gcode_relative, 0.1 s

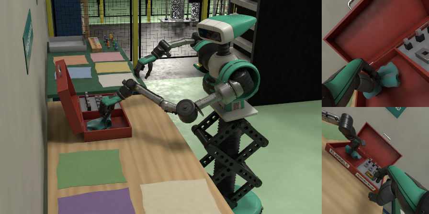R 418 -292 199, 24 3 -97, 96 17 24, 36, tips 15 21 124, 24 72 125, 6 73 125, -10 40 66, -21 39 60. L 670 -54 82, 22 -2 -98, -98 0 -22, 0, tips 14 -37 125, 23 -48 125, 6 -49 125, -10 -43 56, -22 -42 51. Base. Camera 881 1763 951, -25 -88 -41, -96 26 2

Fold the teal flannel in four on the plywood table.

T1 G91 G1 X0.0 Y0.0 Z0.0 A0.0 B0.0 C0.0 S35.8
T2 G91 G1 X-5.5 Y0.3 Z-6.4 A-0.1 B1.0 C0.0 S0.0
